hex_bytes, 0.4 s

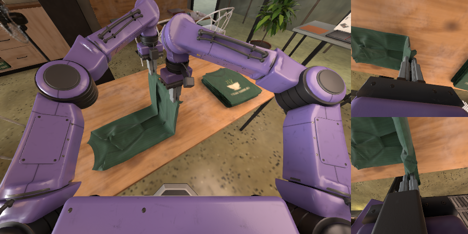R -4 330 330, -6 100 -4, 85 7 52, 6. L -110 330 507, -6 100 -3, 86 7 51, 8. Base. Head 0 54. Camera 590, 0 81 58, 100 0 0

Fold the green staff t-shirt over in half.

8007BC7C87F0805800EFE7FA7C47CA7ED8057FFF12800800800800800
